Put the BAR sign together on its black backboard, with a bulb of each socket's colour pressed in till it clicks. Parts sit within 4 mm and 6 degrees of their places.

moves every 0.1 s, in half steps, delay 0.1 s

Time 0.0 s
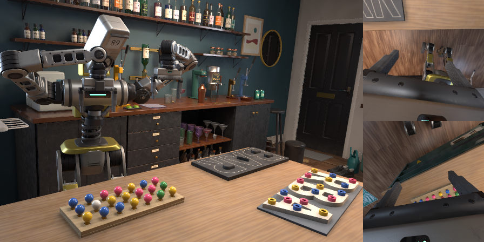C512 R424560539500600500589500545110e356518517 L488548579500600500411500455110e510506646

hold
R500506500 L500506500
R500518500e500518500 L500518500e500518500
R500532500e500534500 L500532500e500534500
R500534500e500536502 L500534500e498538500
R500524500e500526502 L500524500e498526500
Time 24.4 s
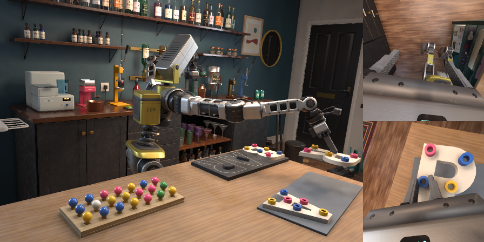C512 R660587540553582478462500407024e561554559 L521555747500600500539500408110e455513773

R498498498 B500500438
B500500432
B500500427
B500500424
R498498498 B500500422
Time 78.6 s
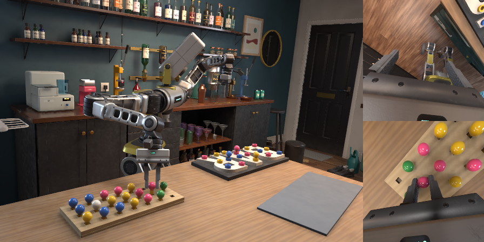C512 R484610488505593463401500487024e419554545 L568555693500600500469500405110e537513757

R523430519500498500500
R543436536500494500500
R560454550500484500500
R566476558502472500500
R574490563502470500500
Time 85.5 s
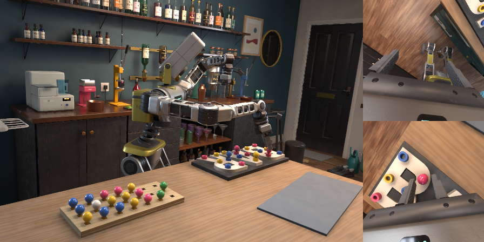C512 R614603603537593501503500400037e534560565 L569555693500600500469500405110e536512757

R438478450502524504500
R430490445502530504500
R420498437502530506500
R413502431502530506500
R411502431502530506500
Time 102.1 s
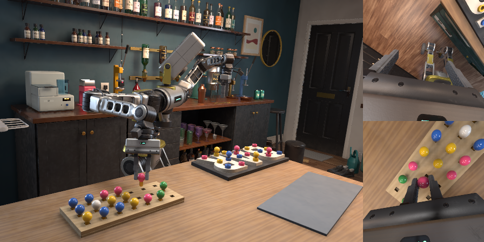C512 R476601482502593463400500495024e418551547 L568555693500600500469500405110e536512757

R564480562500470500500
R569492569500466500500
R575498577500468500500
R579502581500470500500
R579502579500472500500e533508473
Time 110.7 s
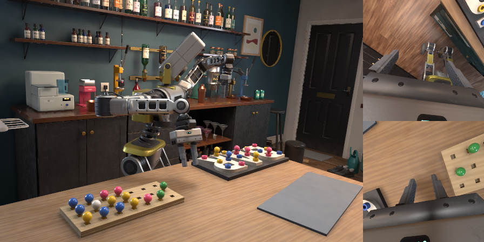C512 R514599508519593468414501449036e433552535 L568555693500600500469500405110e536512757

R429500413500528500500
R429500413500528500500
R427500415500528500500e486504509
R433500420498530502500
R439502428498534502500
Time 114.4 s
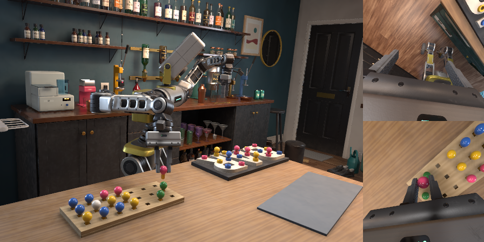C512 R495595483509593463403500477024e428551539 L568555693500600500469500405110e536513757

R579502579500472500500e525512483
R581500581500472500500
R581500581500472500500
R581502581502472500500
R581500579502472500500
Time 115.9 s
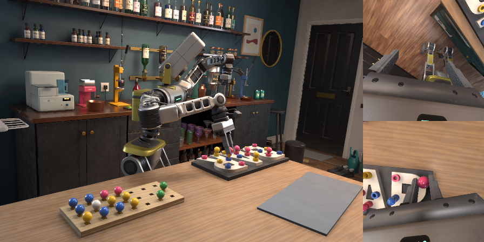C512 R560595548532593481451500413024e479559527 L568555693500600500469500405110e536512757

R558508560500472498500
R548522550500482498500
R537536539
R521538521
R506530508
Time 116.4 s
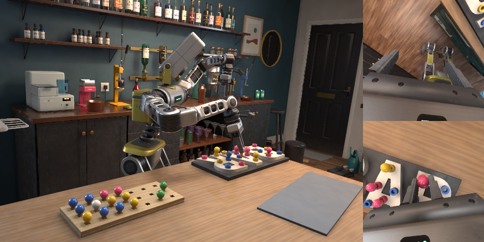C512 R575600564536593488468500405024e496562532 L568555693500600500469500405110e536512757

R500516500
hold
hold
hold
R500504500
R498510500
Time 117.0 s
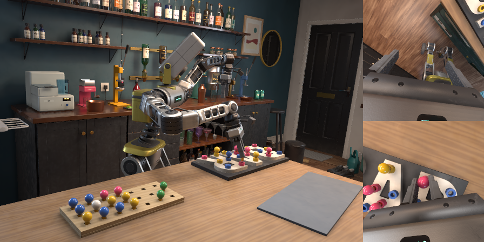C512 R576604565536593488468500405024e496564532 L568555693500600500469500405110e536512757

R498514500
R500516500
R500518500
R500520500
R500526500
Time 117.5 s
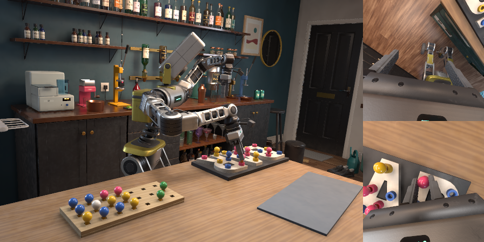C512 R576608565536593488468500405024e496566532 L568555693500600500469500405110e536512757

R500532500
R500544500
R498550500
R498532500
R498512500
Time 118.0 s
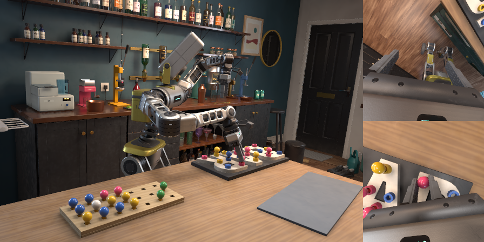C512 R576609565539591487468500405024e495567532 L568555694500600500469500405110e537512757

R498508500
hold
R500508500
hold
R500500500500500500500
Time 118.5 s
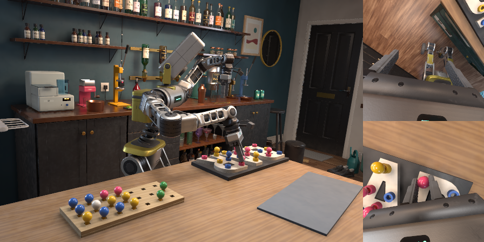C512 R576609565537592488468500405024e496567532 L568555693500600500469500405110e536512757

hold
hold
hold
R502500500500500500512
hold
R500500500
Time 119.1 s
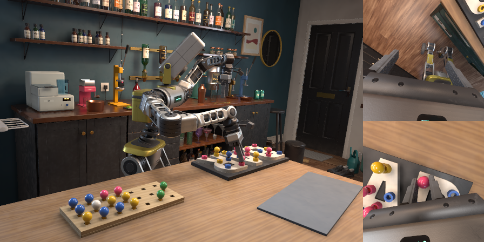C512 R576609565537592488468500405036e495567532 L568555693500600500469500405110e536512757

R498490500500500504500
R498474498
R486460489
R465456475
R449464464502510502500
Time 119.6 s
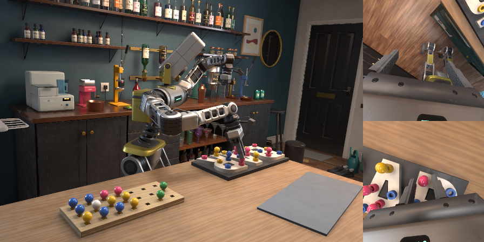C512 R574604564535593488468500405036e495565532 L569555693500600500469500405110e536512757

R440480456502524504500
R430492449504530504500
R418500441504532506500
R412500439504530506500
R412500439502530506500
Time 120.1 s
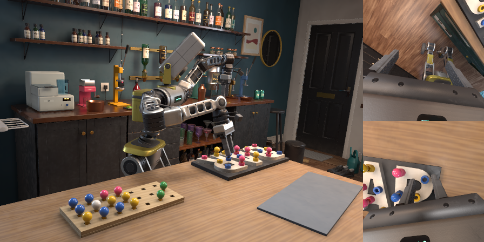C512 R557599551530594484449501414036e478561527 L568555693500600500469500405110e536512757

R414502437502530504500
R414502437504528504500
R412500437504528506500
R412500439502528506500
R412500439502528504500
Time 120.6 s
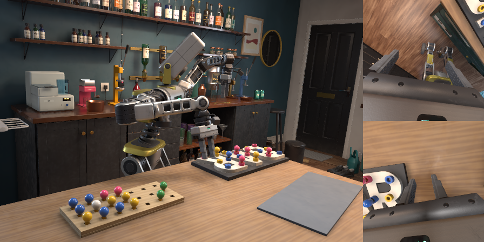C512 R533599534521596480428501431036e452556528 L568555693500600500469500405110e536512757

R412500439504528504500e419482531
R412502439504528504500e431490533
R414500439504528504500e433486537
R414500439504528502500e443486536
R412500439504528502500e445488538
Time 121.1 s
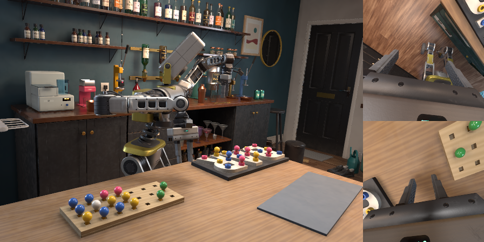C512 R506599516511597479411501455036e427550539 L568555693500600500469500405110e536513757

R414500439504528502500
R414500439506528502500
R414500439506530502500
R412500439504530502500
R412500441504528502500e483500517
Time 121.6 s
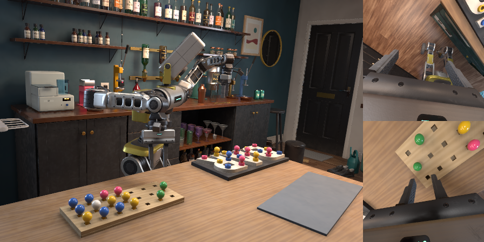C512 R485599501506598482402502478036e419548546 L568555693500600500469500405110e536513757

R414500441504528502500e488506510
R424502449506532502500
R436506456506532504500
R447512462502522502500
R453518466
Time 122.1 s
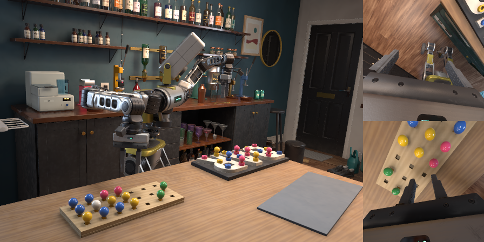C512 R463600486500599486400500506036e416548548 L568555693500600500469500405110e536513757

R467522477
R486524491
R498516498
R500506500
hold
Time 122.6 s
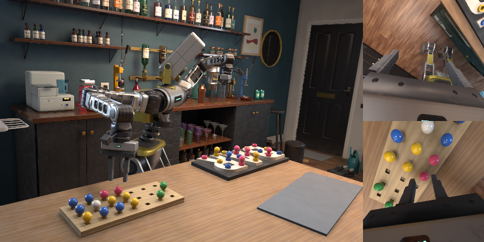C512 R456605481499599486401500510036e416548549 L568555693500600500469500405110e536513757

hold
R500512500
R500528500
R500538500
R500542500
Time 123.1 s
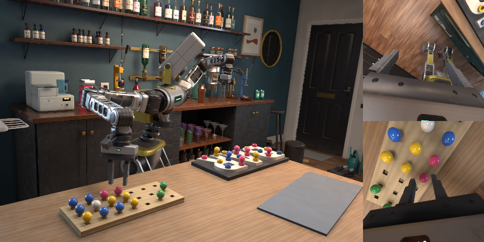C512 R456609481499599486401500510036e416548549 L568555693500600500469500405110e536512757

R500534500
R502522500e504512494
R502510500
hold
R498500500
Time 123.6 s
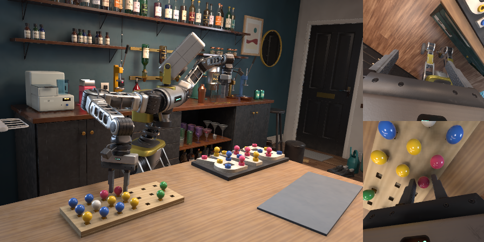C512 R456616481499599486401500510036e416550548 L568555693500600500469500405110e536513757

R498500500500500500479
hold
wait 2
R500498500
R502486500
R502470500
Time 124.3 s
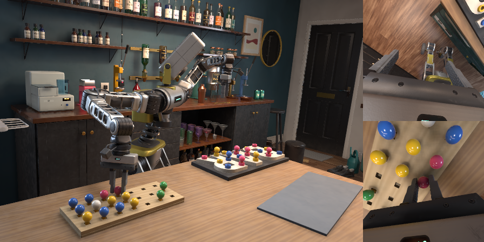C512 R456615481499599486401500510025e416550548 L568555693500600500469500405110e536513757

R502450502
R504434506
R523428519
R543434538502498502500e502492500
R562456554502494502500e502500498
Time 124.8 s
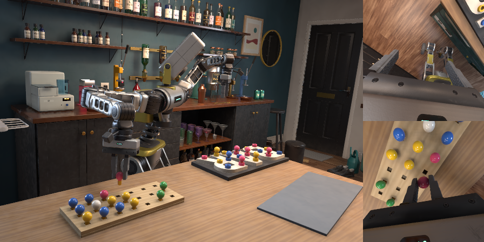C512 R458601483499599486400500510025e416547549 L568555693500600500469500405110e536513757

R575480565500492500500
R579494569500492500500
R577500571502492500500
R577502573502492498500
R575500575502492498500e521510479
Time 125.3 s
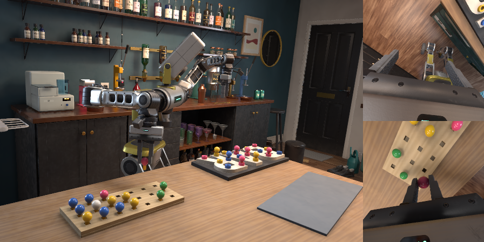C512 R477595500499599486400499503025e418546547 L568555693500600500469500405110e536512757

R573500577500492500500e529514473
R571500577500492500500
R569500579502492500500
R567500582502492500500
R565502582500492500500
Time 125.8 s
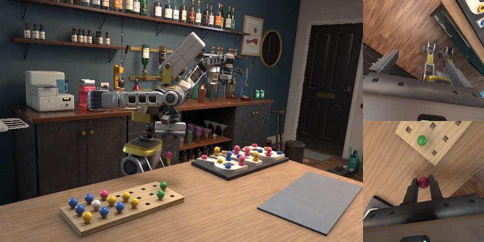C512 R497595522500599486400500496025e426549540 L568555693500600500469500405110e536512757

R565502582500492500500
R563500584502492500500
R559500586502492500500
R557500588500492500500
R557500590500492498500
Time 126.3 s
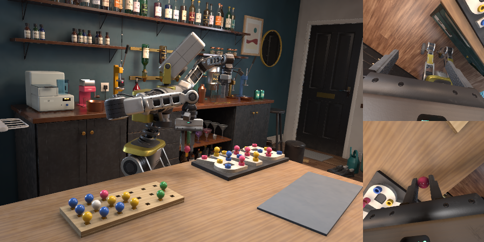C512 R514595545501599486401499488025e447554530 L568555693500600500469500405110e536512757

R555500590502492498500e620524489
R553500590502492500500e618516496
R549506590500492500500e618502508
R547512584500492500500e609488516
R537524567502494500500e575482515
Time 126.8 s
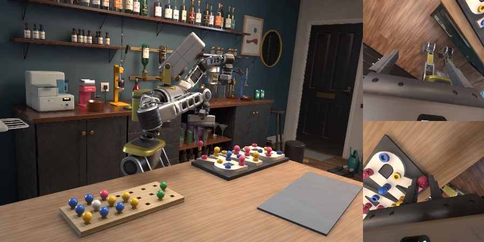C512 R529596569502599486402500481025e479560527 L568555693500600500469500405110e536513757

R524536545e546490512
R513536524
R504528508
R500514500
hold
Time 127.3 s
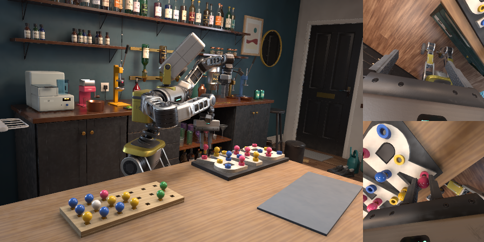C512 R535603580503599487402500478025e491558530 L569555693500600500469500405110e536513757

hold
hold
R498506500
R498512502
R500516502
R500516500
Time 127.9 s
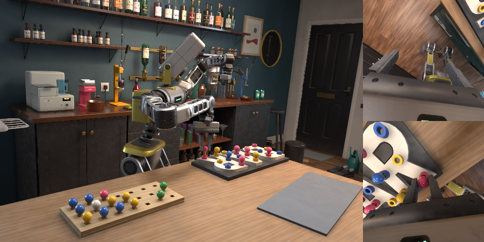C512 R535605580503599487402500478025e490559530 L568555693500600500469500405110e536513757

R500516500
R500518500
R500526500
R500534500
R500544500
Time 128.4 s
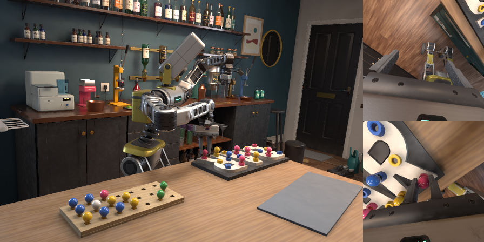C512 R535609580503599486402500478025e490561530 L568555693500600500469500405110e536513757

R500550500
R500534500
R500514500
R504504496500500500500 L504500496
hold
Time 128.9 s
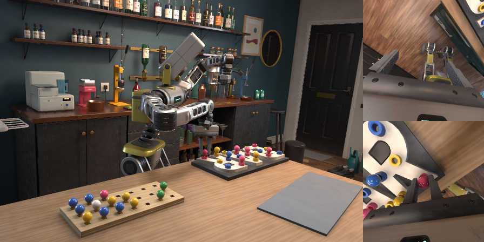C512 R535609580504599486402501478025e490561530 L568555693500600500469500405110e536513757

hold
hold
hold
R504502498
R502500498
R500500500
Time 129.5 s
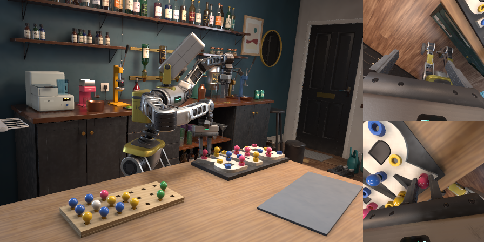C512 R535609580504599486402501478025e490561530 L568555693500600500469500405110e536513757

R500500500500500500500
hold
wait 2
R502500500500500500512
hold
R500500500
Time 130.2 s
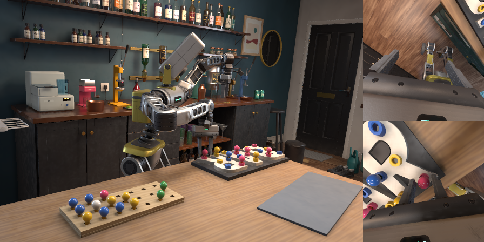C512 R535609580505599486402501478037e490561530 L568555693500600500469500405110e536513757

hold
R500496500
R500480500
R496464494
R487454474498502500500
R478454451
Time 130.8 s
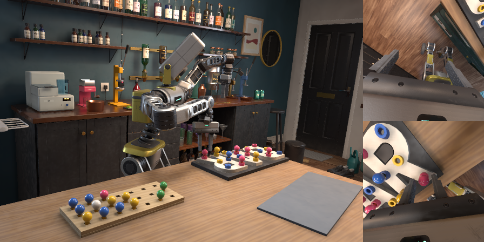C512 R534604579505599486402501478037e490560530 L568555693500600500469500405110e536513757

R467468427498504500500 L500500500
R461484409498506502500
R456494402496506502500
R454500402496506500500
R452500404496508500500
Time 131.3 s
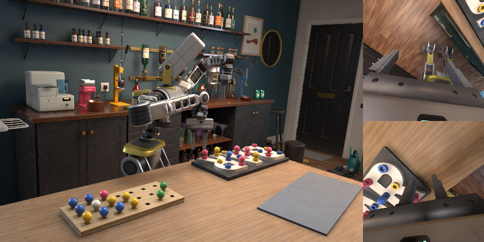C512 R523598554503599483401500483037e461557527 L568555693500600500469500405110e536513757

R450500404496508500500
R448500404496506500500
R446500406496506500500
R444500408496506500500e429500527
R444500408498506500500
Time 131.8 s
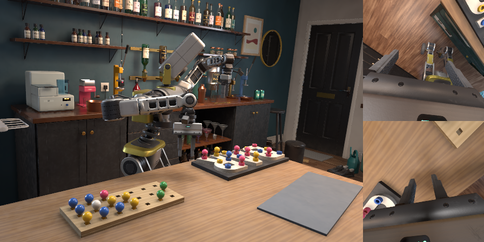C512 R511598531502598480401500489037e440555532 L568555693500600500469500405110e536513757

R443500410498506500500
R439500412496506500500
R437498412496506500500
R435498412496506500500
R435500414496506500500e473502519
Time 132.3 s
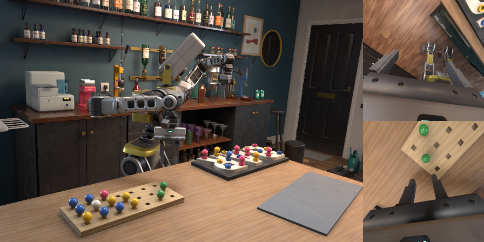C512 R494597506501598478400500495037e426554539 L568555693500600500469500405110e536513757

R433500418496506500500e481506515
R431498419496506500500
R429500421496506500500
R427502423496506500500
R431508427496506500500
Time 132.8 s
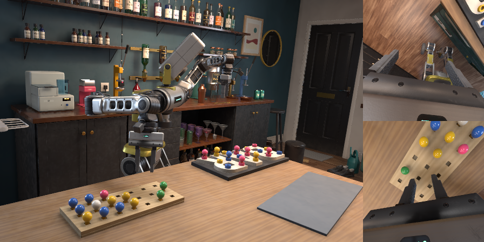C512 R475598484500597476400500500037e421554544 L568555693500600500469500405110e536513757

R446518440496506500500e500504500
R460528457e502508498
R481530479e500506500
R496524494e500506498
R502514500e500504500
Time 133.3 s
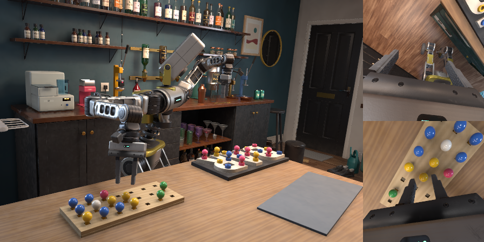C512 R464604472499597474400500504037e421555544 L568555693500600500469500405110e536513757

Re502498498
hold
hold
R500514500
R500530500
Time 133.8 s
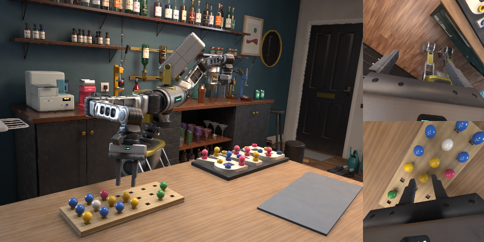C512 R464605472499596474400500503037e421555544 L568555693500600500469500405110e536513757

R500540500
R502542498
R502534498
R500522500
R500510500
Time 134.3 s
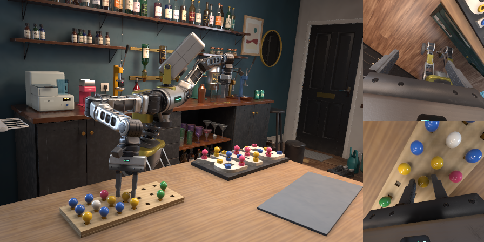C512 R464615472499596474400500504037e421555543 L568555693500600500469500405110e536513757

hold
hold
R500500500500500500479
hold
hold
hold
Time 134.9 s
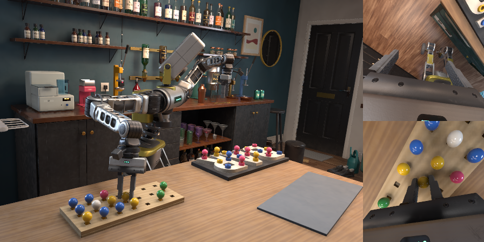C512 R464615472499596474400500504025e421555543 L568555693500600500469500405110e536513757

R500496500
R500484500
R500468502
R502446504e498500502
R508432508e498502502
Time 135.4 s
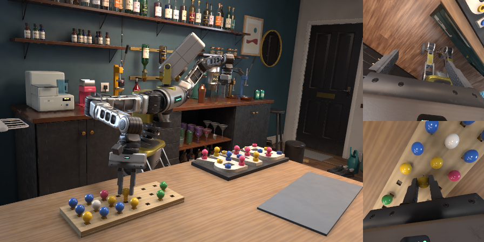C512 R464610472499596474400500504025e421555544 L568555693500600500469500405110e536513757

R525430525500496500500
R542440546500490500500
R552462560500478500500
R561480568502468500500
R569494573502466500500e496506502
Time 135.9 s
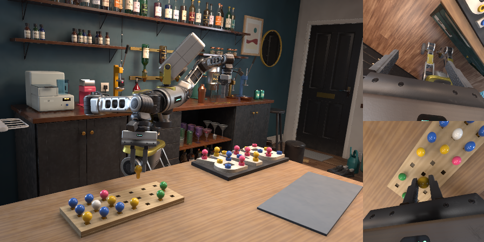C512 R474595483502596473400500492025e420554545 L568555693500600500469500405110e536513757

R573498579500468500500e502508498
R575500581500470500500e510504492
R575502583502470500500e517502485
R577500583502468500500e523500481
R577500583502468500500e533502475
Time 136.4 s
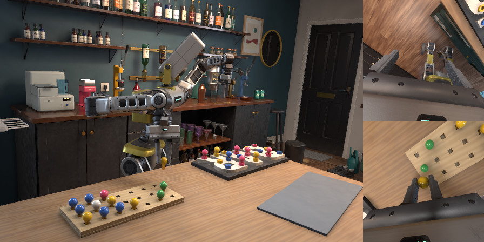C512 R494595505510596475407500462025e421555543 L568555693500600500469500405110e536513757

R575502583502470500500
R573502581500470498500
R573500581500470500500
R575500583500470500500
R575500583502470500500
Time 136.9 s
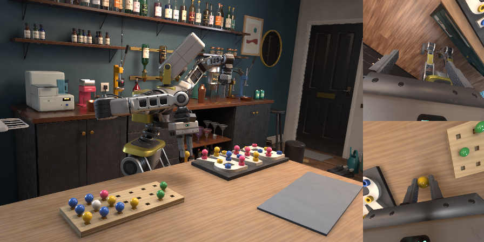C512 R514595527516596479422499437025e433555535 L568555693500600500469500405110e536513757

R575500583502470500500
R575500583500470500500
R575500583500470500500
R573500583500468498500
R571502581500468498500e600500494 Le500500500
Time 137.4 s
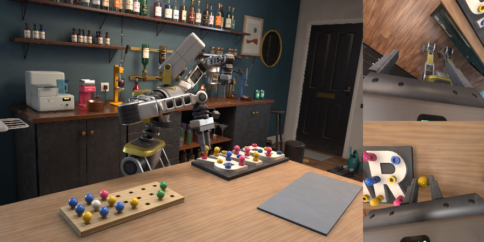C512 R535595550521597485443499418025e457556527 L568555693500600500469500405110e536513757

R565506572502468500500
R556508560502470500500
R544524550500480500500
R536534541
R519536523
